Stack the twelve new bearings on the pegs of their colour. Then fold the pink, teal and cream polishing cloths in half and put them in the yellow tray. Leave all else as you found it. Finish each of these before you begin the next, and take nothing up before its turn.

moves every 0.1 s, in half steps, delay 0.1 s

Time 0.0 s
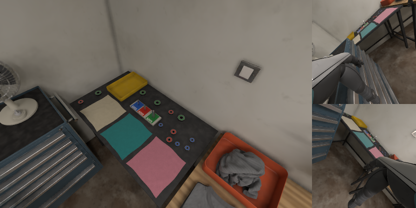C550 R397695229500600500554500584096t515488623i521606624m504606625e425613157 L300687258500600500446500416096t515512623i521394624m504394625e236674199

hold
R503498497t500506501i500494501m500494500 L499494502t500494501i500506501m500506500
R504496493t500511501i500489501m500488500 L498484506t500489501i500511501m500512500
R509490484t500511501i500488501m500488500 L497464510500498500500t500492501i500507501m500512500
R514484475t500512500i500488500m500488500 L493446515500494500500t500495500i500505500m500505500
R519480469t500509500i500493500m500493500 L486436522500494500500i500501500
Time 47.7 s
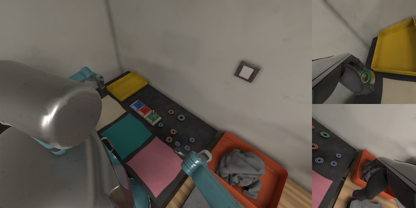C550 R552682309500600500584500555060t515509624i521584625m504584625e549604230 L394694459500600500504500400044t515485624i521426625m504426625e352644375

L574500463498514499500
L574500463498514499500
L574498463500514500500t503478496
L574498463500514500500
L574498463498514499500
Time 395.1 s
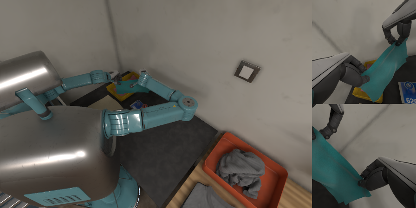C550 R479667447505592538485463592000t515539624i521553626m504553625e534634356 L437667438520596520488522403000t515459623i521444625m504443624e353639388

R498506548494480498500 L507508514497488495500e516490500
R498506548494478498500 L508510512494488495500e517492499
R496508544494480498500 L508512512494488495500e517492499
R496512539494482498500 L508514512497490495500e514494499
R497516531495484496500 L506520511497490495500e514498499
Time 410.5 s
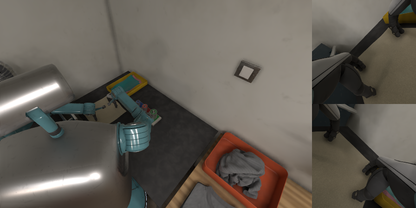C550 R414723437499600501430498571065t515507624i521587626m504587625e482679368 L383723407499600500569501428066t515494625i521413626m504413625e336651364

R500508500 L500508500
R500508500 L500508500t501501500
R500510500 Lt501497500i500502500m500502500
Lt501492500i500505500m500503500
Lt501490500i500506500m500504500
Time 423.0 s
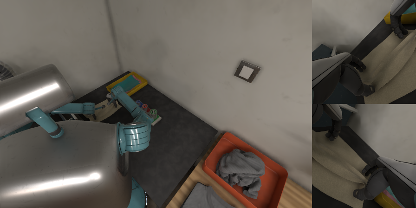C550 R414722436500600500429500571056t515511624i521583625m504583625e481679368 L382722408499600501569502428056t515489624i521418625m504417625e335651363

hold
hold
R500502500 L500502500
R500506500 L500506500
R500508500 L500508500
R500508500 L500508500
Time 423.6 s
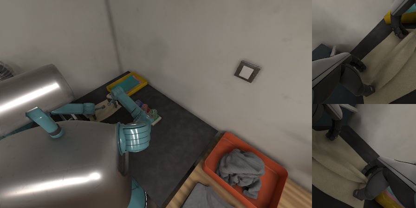C550 R414723436500600500429500571056t515511624i521583625m504583625e481679368 L381723408499600501569502428057t515489624i521418625m504417625e335652363

R500508500 L500508500
R500508500
Rt501500500 Lt501500501
R500510500
hold
R501508498m500501500
Rt501500501m500502501
Lt502501500
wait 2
L500508500500500500500
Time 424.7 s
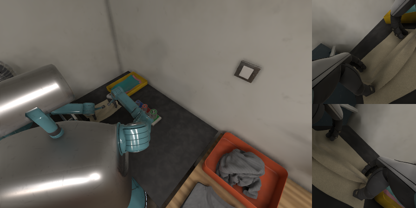C550 R414723436500600500429500571056t515511625i521583625m504582625e481679368 L382723408500600501569501428057t515489624i521418625m504417625e335652363

L500506500497500497500
R500508500t502499500 L498504499492500493500
R500508500497500500500 L499502502491500492500
Rt502497499i500502500m500505500 L499504502491500492500
R499508502498500499500 L496506502494500495500t499500500
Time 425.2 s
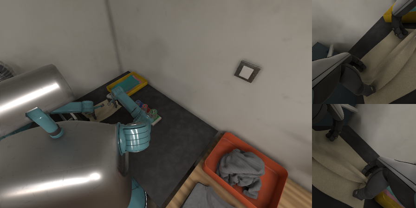C550 R414723436500600500429500571057t515511625i521583625m504582625e481679368 L381722408504600496569494428058t516490625i521417625m504417625e333651363

R497506503t501496500i500503500m500507501 L493508505
R496506505t501494500i500505500m500509501 L491508508
R496508505t499498500i500504500m500508501 L489508509
R493508505t499497500i500507500m500512501 L489508509i500496500
R493508505t499499500i500505500 L488508511m500497501
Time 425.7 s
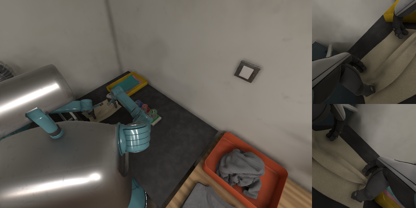C550 R414723437500600500429500571064t516506624i521586625m504584625e480679369 L380722409506600495569492428054t515490624i521422625m504420625e332651362

R495506506t499496500i500508499m500516500 L487508512i500492500m500496501
R495508506t500499500i500502500m500514500 L485506511i500491501
R495508506t500495500i500503500m500517499 L487508510i500490501m500494502
R493508505t500498500i500500501m500513500 L487508510
R493506505t500494500i500503500m500515499 L485508511i500490500m500494501
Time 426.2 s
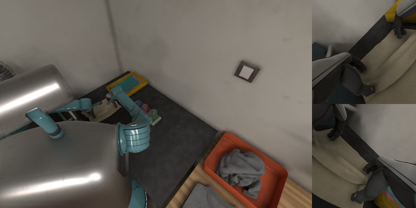C550 R412723438500600500429500571080t515501624i521594625m504598624e478678369 L378722411506600495569492428055t515490625i521420626m504420625e331651362

R495506506i500502500m500510500 L485508511m499493501
R495508506t500493500i500506500m500511500 L485508511i501490500
R496508505 L485508511
R496508505t500493499i500507499m500508499 L485508511m500493501
R495508506t500493498i500507498m500508499 L487508512
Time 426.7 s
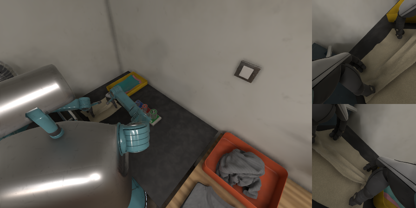C550 R411723439500600500429500571094t515493624i521600626m504606625e477677370 L376722413506600495569492428058t515490625i521416626m504418625e331650362

R495508506t500493498i500505499 L487508512
R493508505t500495498i500501500 L485508511
Rt500499500i499500500m499507499 L485508511i501494499
R496508505i500499500m500506499 L485508511
R496508505t500502501 Li500495499
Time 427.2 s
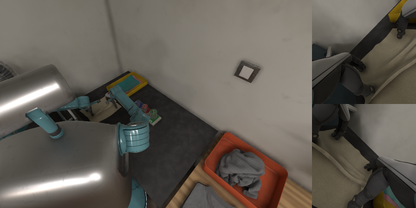C550 R410723440500600500429500571096t515486622i521604625m504610625e476677371 L374722416506600495569493428059t515490625i521414625m504417625e330650362

Rm500503500 L493506505i500497500
Ri500504499 Li500499500
Rm500502500
Ri500505498m500501500 Li501500500
Ri500503499 Li500501501
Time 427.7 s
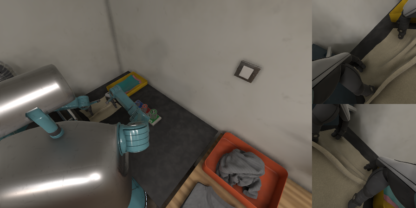C550 R410723440500600501429499571096t515488623i521605625m504610625e476676371 L374722416505600495569492428059t515490624i521414625m504418625e330650362

Ri500502499m499500500
Ri500501499 Li500502501
Rm500499501 L497504500t500499500i500499500m499497500
R500506500t500502501i500493502m500495501 L497500500t500495500i500502500m500501500
R500502500t500508502i500488502m500489501 L498490499502500501500t500491499i500505499m500504499
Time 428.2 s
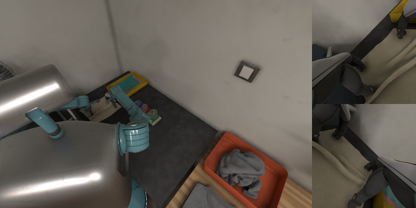C550 R410723441500600501429499571096t515488623i521605624m504609625e476676371 L374722416505600495569493428059t515489625i521415626m504416625e330650362

R501500498t500512501i500484501m500486500 L498482499t500490499i500507499m500505499
R503498497t500513501 L501480498502500504500t500504500i500501500m501500500
R501498498i500490500m500488500 L504482495502500504500i500498500m500498500
R500496500i500495500m500487500 L505488494503500503500
Rt500504498i500496500m500489500 L504492495503500503500m500499500
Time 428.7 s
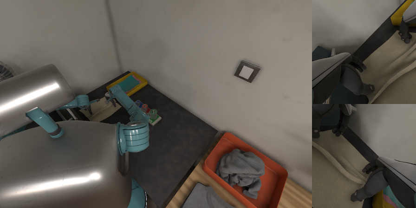C550 R410722440501600499429501571069t515503625i521585626m504590625e476676371 L374718415503600497569496428056t515488624i521418625m504417625e329648362

R500498500502500501500t500507499i500498500m500495500 L507496492
Rt500499500 L510498488503500503500
R500500500t500504500i500495500m500497500 L516498485503500503500
Ri500499500m500498500 L517498483
Ri500499500m500499500 L515500486502500501500
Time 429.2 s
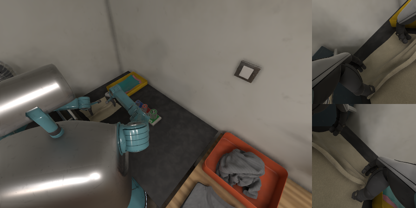C550 R410722440500600500429500571058t515509625i521581626m504583625e476676371 L377717412501600500569499428057t515489624i521418625m504417625e331649362

R500500500t500501500i500502500 L512502489
Rt500501500 L509504492
L507506492499500502500
R500502500 L504512495
R500504500 L503516497
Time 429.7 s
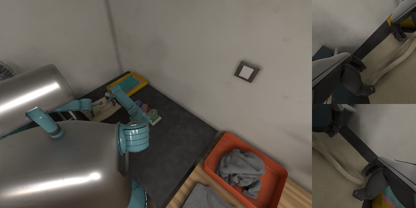C550 R410722440500600500429500571057t515510624i521582626m504583625e476676371 L379717410500600500569500428057t515489624i521418625m504417625e332650363

R500506500 L503520497e507504501
L501522498
R500504500 L503518500
L500512500
L500506500
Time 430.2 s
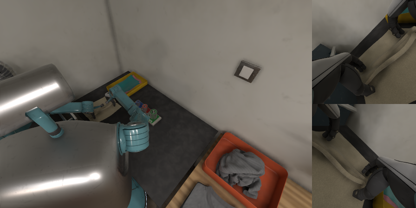C550 R410723440500600500429500571057t515510624i521582625m504583625e476676371 L379722409500600500569500428057t515489624i521418625m504417625e334652362

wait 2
Rt500501500
Rm500500501
R500504500 L500504500
R500506500i500501500 L500506500
L500508500
R500508500 L500510500
L500508500500500500500
R501510498 Lm500500501
Rm501501500
hold
R500508500
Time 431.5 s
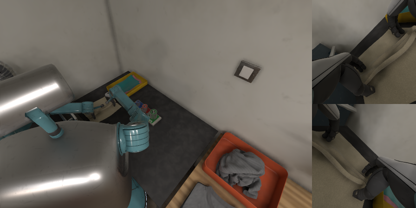C550 R410723440500600501429499571057t515510624i521583625m504583625e476676371 L379723410500600500569500428057t515490624i521418625m504418625e334652362

R500508500t500501500
Ri500499500
Rt500502500 L500506500t501499500m499499501
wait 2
Rm500501501 L498508499500500500500
hold
R501508498t500499500i500502500m500504501 L500508497502500501500t501502500i500497500m500496500
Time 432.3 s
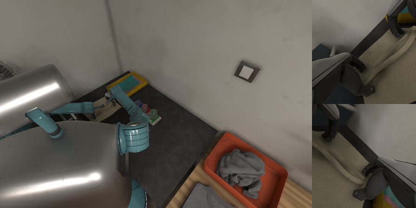C550 R410723440500600500429500571057t515510624i521583625m504583625e476676371 L379723410499600501569501428057t515489624i521418625m504418625e334652362

R503508497 L501508496m501495500
R504510495t500496500i500504500m500507500 L504508495t501505500i500495500m501493500
R505510494t500495500m500508500 L504508495t501507501m500497500
R505508494t500492500i500504500m500509500 L505508494t501509501i500497500m500498500
R507510495t501490500i500504500m500508500 L505508494t501512500i500497500m500498500
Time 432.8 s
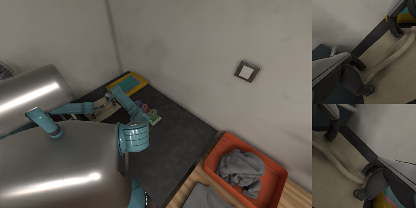C550 R410723440500600501429499571061t515511624i521587626m504588625e476677370 L380723409499600502569502428061t515488624i521413625m504412625e334653362

R507510495t501489500m500507500 L507508492t501514500
R508510494t501487500i500504500m500508501 L508508491t501518499i500496500m500497500
R508510494t501487499m500507500 Lt501517498
R508510494t501487498i500504500m501507500 L507508492t501518497i500496500m500496500
R507510495t500490498i500505500m501508500 L505508494t501517497i500495500m500495500
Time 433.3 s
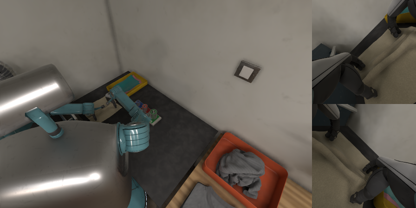C550 R411723439500600501429499571082t516497624i521592626m504596625e478677370 L381723408499600501569501428077t516500624i521408625m504408625e334653362

R505508497t500492499 L505506494t500512498m500495500
R505508497t500497500i500505500m500508500 L504506495t500512496i500502500m500501500
R505510497t500503501i500504499 L504508495t499499500i500507500m500504500
R505510497t500503501i500506499m500509500 L504508495i500505501m500504500
R505510497i500505499 L504508495t499493503i500498501m500500501
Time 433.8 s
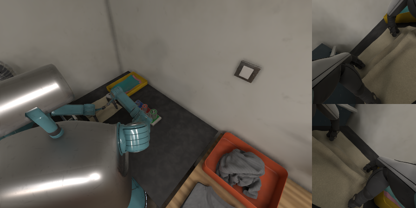C550 R412723438499600501429499571095t516490623i521600625m505601625e479678369 L382723407498600502569503428095t516516621i521409625m504403625e335654362

R505510497t499500501m500509500 L504508495i500489500m500495501
R505510497t499498500m499508499 L504508495i500488499m500494500
R505510497t500495499i500502500m499507499 L504510495t499500500i500489497m500491500
R507510495500500500500t500494498m499500500 L505510494m500491500
R507510495t500493498m500496501 L502508494i500498499m501491499
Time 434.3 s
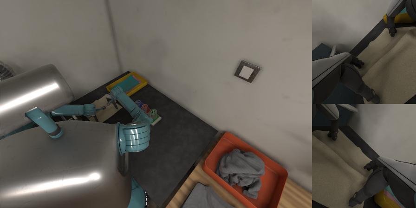C550 R413723437500600500429500571096t515491624i521605624m504612624e480679369 L383723406499600502569502428096t515510624i521396625m504398625e336654362

Rm500494501 Lt500503499m501493499
Rt501495498m500493501 L501508496t500504499i500497499m500499500
Rm500493501 Lt500505499m500502501
Rm500493501 Lm500503500
Rm500493501 Lt499506498m500503500
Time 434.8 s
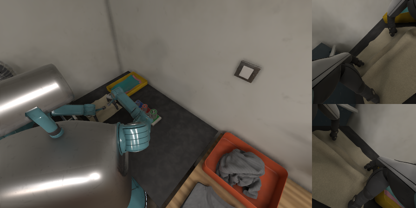C550 R413723437499600501429499571096t515486622i521606624m504610624e481679368 L383723406499600501569501428096t515510624i521396625m504391625e336654362

Rm501492501 Lm500504500
Rt501500500m501492502
Rt501501500
Rt501502500m500493502 Lm500503501
Rt500503501 Lm499504501
Rt500504501m500492502
Rt500505502 Lt500502499
Rt500506501 Lm500504501
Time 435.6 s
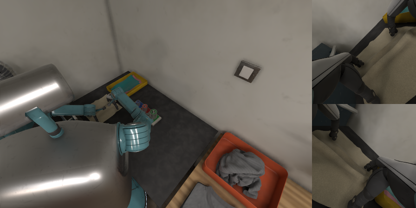C550 R413723437499600502429498571096t516488622i521606624m504608625e481679368 L383723406499600502569502428096t515513623i521396625m504393625e336654362

Rt501506501m500491501
Rt501506501 Lt500501499
hold
Rt500503500
Rt500502500 Lt500500501
hold
Lm500505502
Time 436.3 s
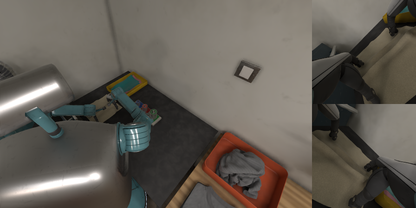C550 R413723437499600502429498571096t516492623i521606624m504606625e481679368 L383723406499600502569503428096t515514622i521396625m504393625e336654362

Lt500499500
Lm500505501
Lt500498501
Rm500494502
hold
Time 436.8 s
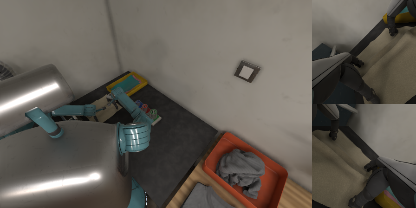C550 R413723437499600502429498571096t516491622i521606624m504606625e481679368 L383723406498600502569503428096t515514622i521396625m504393626e336654362

Lt500497501
hold
Rm500494501
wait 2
Lt500498500
Rm500495500
Lt500499500
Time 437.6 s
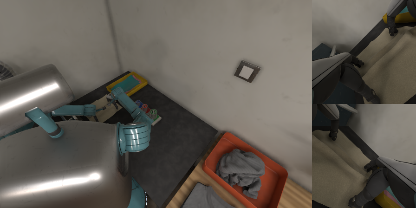C550 R413723437499600502429498571096t516492622i521606624m504606626e481680368 L383723406499600502569502428096t515513622i521396625m504394625e336654362

Lt500501499m500505500
Lt499502499
Lt499504498
Lt499505498
Rm500495501 Lt499503499
Rt501501500 Lt500499501m500504501
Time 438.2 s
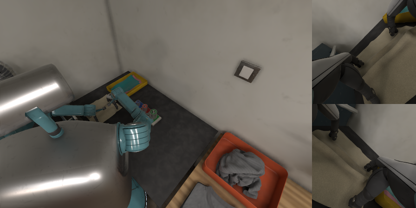C550 R413723437499600502429498571096t516492622i521606624m504606625e481679368 L383723406498600502569503428096t515516621i521396625m504394625e336654362

Rm500496501 Lt501496502
Lt501495502
Lt501495502
Lt501494503m499505502
hold
Lt501494502
Rm500495502 Lt501494501
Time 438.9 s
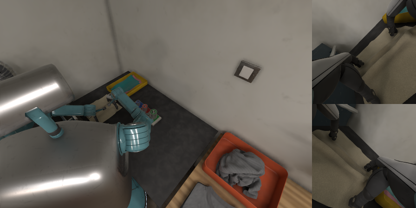C550 R413723437499600502429498571096t516492622i521606624m504606625e481679368 L383723406499600502569502428096t515515622i521396625m504393625e336654362

hold
Lt501494502
Lt501497501m500506501
Lt501499500
Rm499496501 Lt500502499
Lt500504498m500506500
Rm500496500
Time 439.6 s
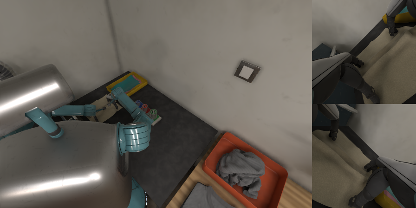C550 R413723437499600502429498571096t516492622i521606624m504606626e481680368 L383723406498600502569503428096t515512622i521396625m504394626e336654362

Lt500502500
Rm500497500 Lt500498502m500505501
hold
Rt500501501 Lt500496502
Lm500505501
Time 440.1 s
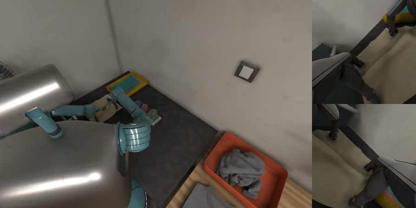C550 R413723437499600502429498571096t516492622i521606624m504606625e481679368 L383723406498600502569503428096t515515621i521396625m504394625e336654362

Lt500495501
Lt500495501m500505501
hold
Lt500495501
Lt500496501
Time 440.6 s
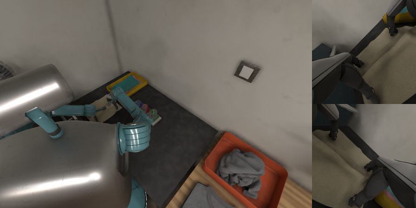C550 R413723437499600501429498571096t516493623i521606624m504606625e481679368 L383723406498600502569503428096t515513622i521396625m504394625e336654362

Lt500499500
Lt500503499
Rm500497501 Lt500504499m500505502
Lt500504499
Lt500501501
Lt500498502m500504501
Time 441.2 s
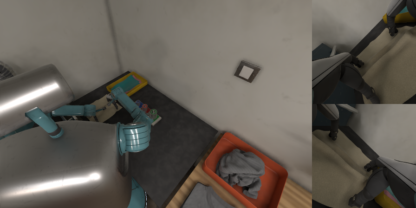C550 R413723437499600501429498571096t516493623i521606624m504606625e481679368 L383723406498600502569503428096t515515621i521396625m504394626e336654362

hold
Lt501497502
Lt501496502
hold
Lt501495501
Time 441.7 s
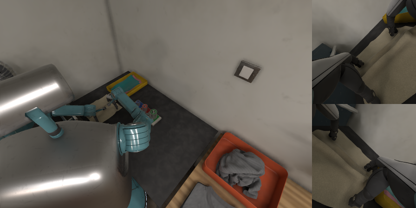C550 R413723437499600501429498571096t516493623i521606624m504606625e481679368 L383723406498600502569503428096t515515622i521396625m504394626e336654362

Lm500504500
R504508498 L500506500t501494502
R503502500 L500498500
R503492500 L500490500
R502484501t500499499 L499484502498498499500t501496501
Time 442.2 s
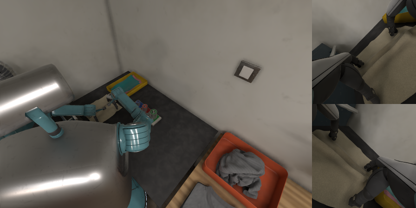C550 R413723437499600501429499571096t516493623i521606624m504606625e481679368 L383723405499600502569502428096t515512623i521396625m504395625e336654362

R499480502498500499500t499496500m500499500 L497482500t500501500m500498500
R500488500t499495500m500502499 L497488500t499503499m500497499
Rm500503499 L499496502
R500500500 Lm500498500
Rt500507501i500493501m500497500 Lt500494501i500503501m500503500
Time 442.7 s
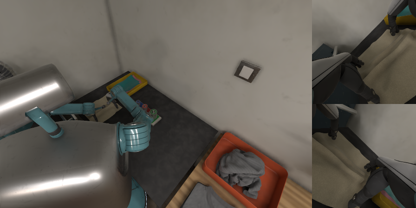C550 R414720437500600500429500571096t515488623i521606624m504605625e481678369 L383720406499600501570501428096t515511623i521396625m504395625e335653363

Rt500511501i500488501m500491500 Lt500488501i500508500m500510500
R499500502t500512501i500486501m500487500 L499500502t500484501i500511500m500512500
Rt500512500i500488500m500488500 Lt500487500i500510499m500513500
Rt500512500i500488500m500488500 Lt500488500i500510500m500512500
Rt500512500i500489500m500488500 Lt500486500i500513500m500512500
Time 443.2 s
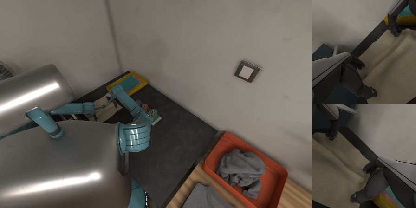C550 R414720437500600500429500571075t515502624i521590626m504593625e481678369 L383720406499600501570501428073t515496624i521408625m504407625e335653363

Rt500513500i500488500m500488500 Lt500485500i500513500m500512500
Rt500511500i500488500m500488500 Li500512500m500512500
Rt500510500i500495500m500488500 Lt500498500i500506500m500511500
Rt500503500i500495500m500495500 Lt500499500i500505500m500505500
Rt500502500m500495500 Lt500501500i500501500m500499500
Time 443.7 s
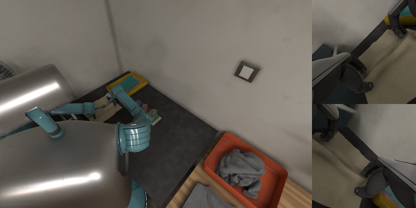C550 R414720437500600500429500571039t515519624i521573626m504574625e481678369 L383720406499600501570501428039t515479624i521425625m504426625e335653363

Rt500499500i500499500m500499500 Lt500496500i500503500m500500499
Rt500504499i500497499m500498499 Lt500499500m500502500
Rt500502500i500499500m500499500 Lt500498500i500501500m500501500
Rt500502500i500498500 Lt500494499i500504499m500502500
Rt500505499i500496499m500498500 Lt500499500i500501500m500499500
Rt500501500i500499500m499500500 Lt500496499i500503500m500501500
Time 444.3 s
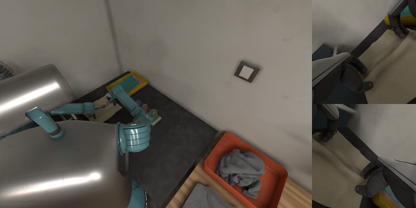C550 R414720437500600500429500571031t515523624i521569625m504570625e481678369 L383720406499600501570501428031t515475624i521430625m504428625e335653363

R499500502i500502500m500501500 L499498502t500502500i500499500
R497500503 L497498503i500499500
R495498503 L496498505
R493498505 L496500505
R495498506m500499500 L496498505
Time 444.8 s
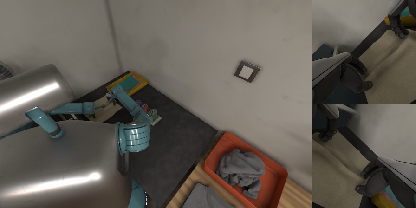C550 R413720437500600500429500571031t515524624i521570625m504570625e480678369 L382720406499600501570501428032t515476624i521430625m504429625e334652363

R496498505 L495498503
R496498505 L495498503
R496500505 L497500503
R496500505 L497500503
R496498505 L496498505
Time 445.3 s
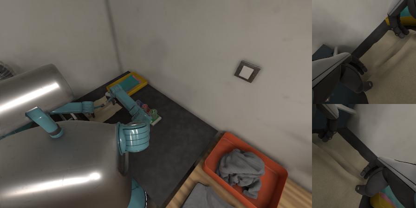C550 R412719439500600500429500571031t515524624i521570625m504570625e478677370 L381719408499600501570501428032t515476624i521430625m504429625e334652362

R495498503 L496498505
R495498503 L496500505
R496500505 L496500505
R496498505 L496498505
R496498505 L496498505
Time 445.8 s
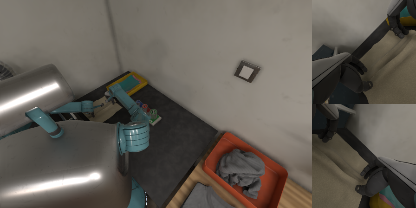C550 R410719440500600500429500571031t515524624i521570625m504570625e477676371 L380719409499600501570501428032t515476624i521430625m504429625e333651362

R496498505 L495498503
R496500505
R496500505 L497498503
L497500503
R497498500 L497500503
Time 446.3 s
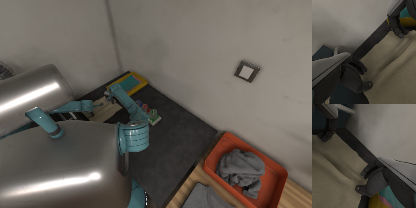C550 R410719441500600500429500571031t515524624i521570625m504570625e475675372 L379718410499600501570501428032t515476624i521430625m504429625e333651362

hold
hold
hold
R500504500 L500504500
R499508502 L499508502
R499514502 L499514502
